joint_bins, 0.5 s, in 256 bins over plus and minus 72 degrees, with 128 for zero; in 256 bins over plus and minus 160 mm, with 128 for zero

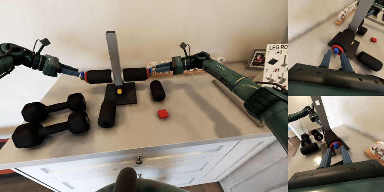R joints 73 34 -65 49 -39 64 -80, 660 -150 158, 26 93 -27, 96 -27 0, 30. L joints 84 43 -75 52 -53 67 -66, 661 257 163, 36 -73 -58, -91 -42 -3, 30. Torso joints 418. Base. Head -7 40. Camera 114 -10 441, 76 -9 -64, -12 -99 0

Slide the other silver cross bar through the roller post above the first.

138 132 122 128 108 148 92 76 135 144 121 152 123 122 151 70 130 128 128 128 128 128
